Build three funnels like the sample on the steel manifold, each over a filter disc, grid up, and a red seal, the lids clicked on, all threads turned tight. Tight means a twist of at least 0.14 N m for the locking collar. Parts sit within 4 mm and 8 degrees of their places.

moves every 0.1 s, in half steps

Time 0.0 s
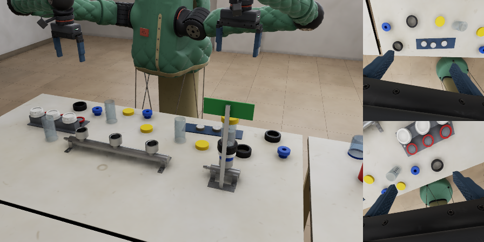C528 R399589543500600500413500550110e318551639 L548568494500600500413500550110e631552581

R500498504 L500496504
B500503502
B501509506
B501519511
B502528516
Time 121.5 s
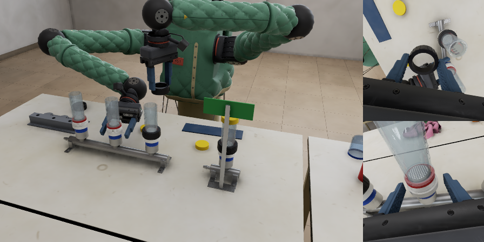C528 R450630470479536409403501523075e364584596 L485590480501600501434501425056e603549532

L372466478498434501500e353478489
L370474476498432501500e346484493
L372478476498434501500e345492497
L387496479498442501500e362506498
L422528486498458501500e403522493
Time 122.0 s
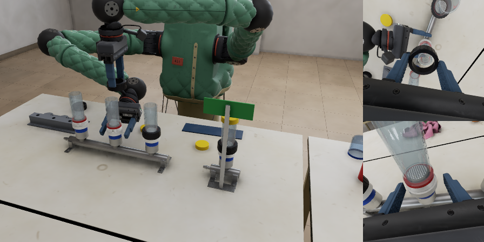C528 R450630470479536409403501523075e364585596 L454587474501600501484501401056e568543532

L459548491498476501500e443532488
L490548495e476534485
L502536499501498502500e487530485
L505524503
L503512503
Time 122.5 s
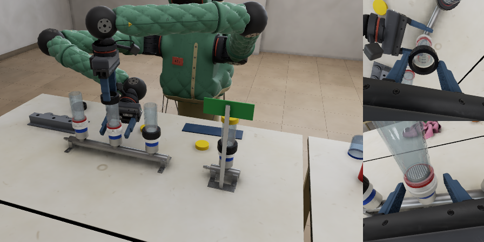C528 R450630470479536409403501523075e364585596 L450597473500600501491501400056e564547530

hold
L501500502
hold
hold
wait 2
R504496501 L507496502
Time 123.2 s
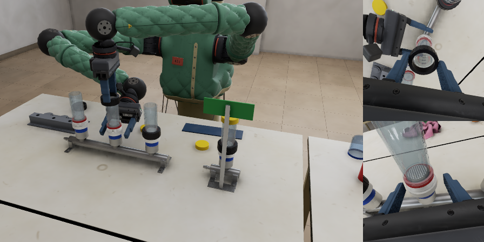C528 R450630470479536409403501523075e364585596 L450597473500600501491501400056e564547530

hold
R504496501 L506496500
L503498501
hold
hold
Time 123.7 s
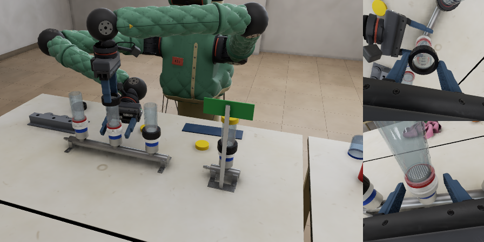C528 R450630470479536409403501523075e364585596 L451598473500600501491501400056e565547530

L503498501499500509500
L503500503501500521500
R503498501499500503500 L507502502501500521500
L504506501501500510500
L499506503
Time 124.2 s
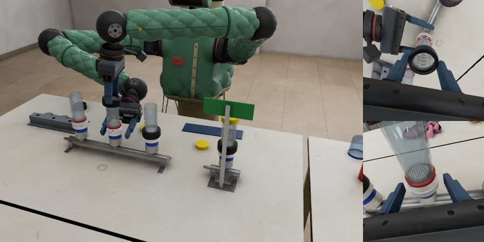C528 R450630470478535409403500523075e364585596 L451599473490599501490500400056e571550528

R499496503500500500465 L497508503
L501512502499500490500
L503518501497498480500
L501532504498492482500
L501544502499482492500e468518494
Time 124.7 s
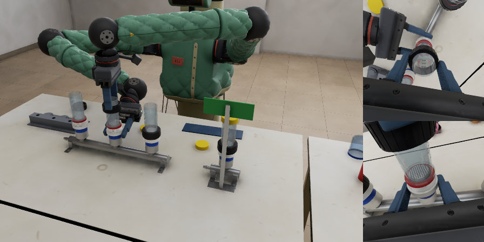C528 R450630470478535409403500523051e364584596 L451605473500600500494500400056e566550528

L504556501499474498500e484524491
L503558501500470500500e485528488
L503552501500474500500e487530487
L503540501500480500500
L503524501500488500500
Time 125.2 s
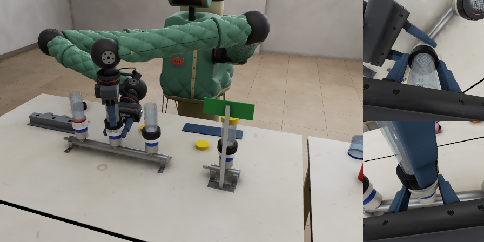C528 R450630470478535409403500523051e364584596 L451619473501600500516500401056e566553527

L501510502
L501502502498526501500
L501504502500564500500e489534487
L503504501500598500500
L503504501501614502500e496544482
